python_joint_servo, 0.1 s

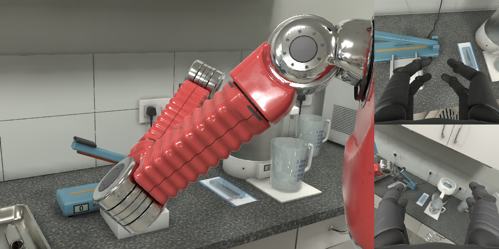R joints 82 33 -50 128 69 -59 104, 422 61 582, 43 86 -29, 88 -33 34, 126, tips 18 -74 147, 18 74 147, -18 74 147, -18 -74 147. L joints -16 43 29 132 -151 94 -47, 379 536 215, 49 35 -80, 62 -79 4, 31, tips 18 28 147, 18 -18 147, -18 -18 147, -18 18 147. Torso joints 624. Camera -593 225 553, 92 28 -27, 30 -95 4
right.servo_j([1.440, 0.574, -0.871, 2.238, 1.204, -1.030, 1.809])
right.gripper.move(0.126)
right.move_thumb(0.018, -0.074, 0.147)
right.move_index(0.018, 0.074, 0.147)
right.move_middle(-0.018, 0.074, 0.147)
right.move_ring(-0.018, -0.074, 0.147)
left.servo_j([-0.281, 0.751, 0.508, 2.308, -2.630, 1.647, -0.814])
left.gripper.move(0.031)
left.move_thumb(0.018, 0.028, 0.147)
left.move_index(0.018, -0.018, 0.147)
left.move_middle(-0.018, -0.018, 0.147)
left.move_ring(-0.018, 0.018, 0.147)
torso.move(0.624)

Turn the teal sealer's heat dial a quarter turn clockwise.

right.servo_j([1.436, 0.576, -0.871, 2.240, 1.202, -1.028, 1.808])
left.servo_j([-0.272, 0.791, 0.373, 2.186, -2.691, 1.616, -0.718])
left.gripper.move(0.019)
left.move_thumb(0.018, 0.017, 0.147)
left.move_index(0.018, -0.016, 0.147)
left.move_middle(-0.018, -0.016, 0.147)
left.move_ring(-0.018, 0.016, 0.147)
torso.move(0.625)
